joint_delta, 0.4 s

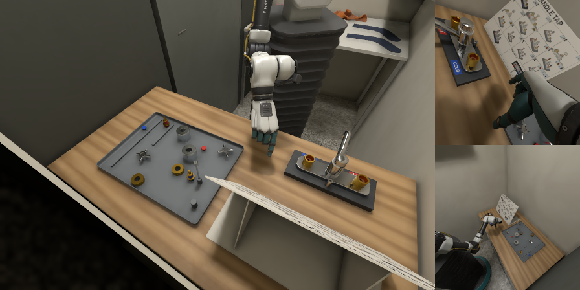R joints 19 9 95 8 -77 3, 539 -284 93, 0 0 -100, 100 -3 0, 67, tips 15 -9 124, 15 102 125, 6 43 74, -10 40 66, -22 39 60. Torso joints 448. Base. Camera 958 -465 589, -65 3 -76, 10 99 -4

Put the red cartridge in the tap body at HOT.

R442569548478497650467t500525501i500478500m499500499r500500500l500500500 B500500500
